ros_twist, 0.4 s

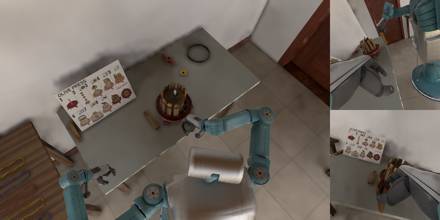R 445 14 952, -8 42 -90, 98 22 1, 13, tips 15 27 124, 15 66 125, 7 45 63. L 261 441 945, -26 -22 -94, -64 77 -1, 20, tips 15 -23 124, 15 -72 126, 6 -43 74. Base. Camera 33 221 2107, 42 -10 -90, -20 -98 1

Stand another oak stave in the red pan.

right_twist: {linear: {x: 0.151, y: -0.169, z: 0.039}, angular: {x: 0.26, y: 0.03, z: -0.27}}
right_gripper: {position: 0.000}
right_thumb: {thumb_x: 0.000, thumb_y: 0.000, thumb_z: 0.000}
right_index: {index_x: 0.000, index_y: 0.000, index_z: 0.000}
right_middle: {middle_x: 0.000, middle_y: 0.000, middle_z: 0.000}
left_twist: {linear: {x: 0.000, y: 0.000, z: 0.000}, angular: {x: 0.00, y: 0.00, z: 0.00}}
left_gripper: {position: 0.020}
left_thumb: {thumb_x: 0.000, thumb_y: 0.000, thumb_z: 0.000}
left_index: {index_x: 0.000, index_y: 0.000, index_z: 0.000}
left_middle: {middle_x: 0.000, middle_y: 0.000, middle_z: 0.000}
cmd_vel: {linear: {x: 0.000, y: 0.000}, angular: {z: 0.000}}
